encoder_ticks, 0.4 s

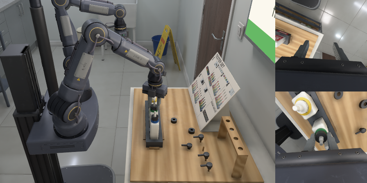R joints -47 41 -39 96 6 55 131, 464 -89 164, 0 0 -100, 86 -51 0, 32. L joints -9 -8 -15 108 -22 78 12, 320 329 294, 0 0 -100, -23 97 0, 67. Torso joints 538. Base. Camera 292 -1119 907, 7 84 -53, 100 -9 0
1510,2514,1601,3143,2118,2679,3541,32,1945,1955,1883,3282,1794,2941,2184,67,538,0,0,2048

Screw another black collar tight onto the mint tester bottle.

1503,2518,1589,3143,2128,2682,3579,19,1945,1955,1883,3282,1794,2941,2185,67,538,0,0,2048
